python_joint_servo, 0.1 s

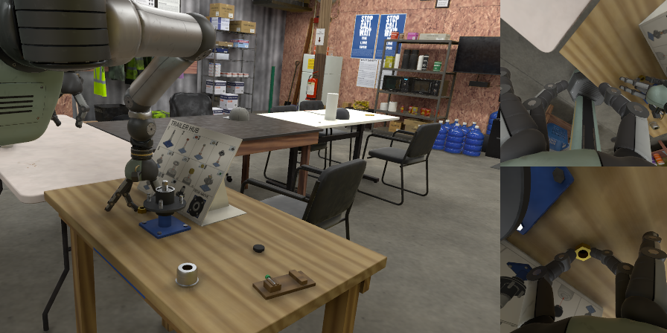R joints 95 -5 -127 84 -53 9 52, 484 46 20, 0 1 -100, -62 78 1, 19, tips 0 -20 144, 23 90 139, 0 16 146, -23 92 138. L joints 133 55 -134 120 -73 17 -98, 453 321 235, -1 0 -100, 40 -91 -1, 47, tips 0 33 145, 23 -102 129, 0 -32 147, -23 -102 129. Torso joints 655. Base. Camera -287 -749 459, 84 48 -27, 51 -86 6
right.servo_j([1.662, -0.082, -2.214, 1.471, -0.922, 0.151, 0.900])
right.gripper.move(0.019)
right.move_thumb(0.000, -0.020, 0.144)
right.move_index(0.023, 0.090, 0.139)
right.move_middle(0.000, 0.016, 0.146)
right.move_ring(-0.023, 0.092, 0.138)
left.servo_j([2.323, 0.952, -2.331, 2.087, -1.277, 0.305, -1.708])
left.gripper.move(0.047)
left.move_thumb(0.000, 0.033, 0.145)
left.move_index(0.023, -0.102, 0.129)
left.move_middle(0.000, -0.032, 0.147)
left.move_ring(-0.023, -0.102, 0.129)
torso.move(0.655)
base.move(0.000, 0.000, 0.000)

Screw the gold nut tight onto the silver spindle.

right.gripper.move(0.004)
right.move_thumb(0.000, -0.008, 0.140)
right.move_index(0.023, 0.089, 0.139)
right.move_middle(0.000, -0.002, 0.138)
right.move_ring(-0.023, 0.089, 0.140)
left.gripper.move(0.048)
left.move_thumb(0.000, 0.034, 0.145)
